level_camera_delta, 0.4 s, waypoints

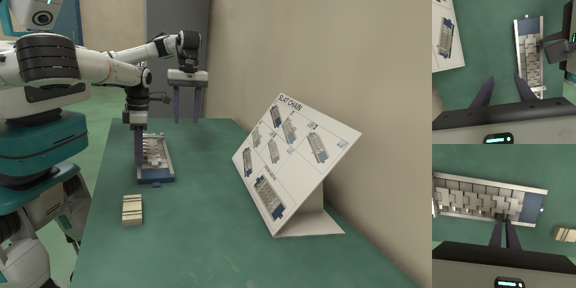R -217 377 756, -1 100 -1, 28 -1 -96, 10. L -82 269 876, 0 100 0, -96 0 -28, 56. Base. Camera 418, 3 37 93, 100 -9 0

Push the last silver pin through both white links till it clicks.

R516500504501500498490 L501501500500500500500 B500500500
